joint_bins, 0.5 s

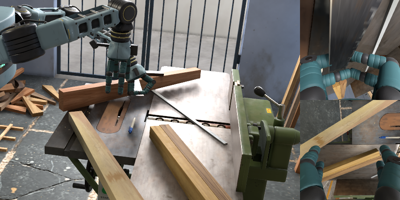R joints 115 28 -97 74 -70 101 137, 529 -141 264, 0 0 -100, 0 100 0, 112, tips 19 -66 131, 19 66 131, -19 66 131, -19 -66 131. L joints 78 66 -89 102 -108 49 66, 580 275 51, 52 -20 -83, 80 46 38, 0, tips 19 4 107, 19 -5 108, -19 -4 106, -19 5 107. Torso joints 627. Camera 744 -1552 818, -7 92 -39, 99 11 8

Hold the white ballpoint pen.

128 128 128 127 128 128 127 255 128 128 128 128 128 128 128 128 128 128 128 128 116 141 132 132 141 93 120 0 128 141 136 128 112 142 128 112 140 128 145 142 128
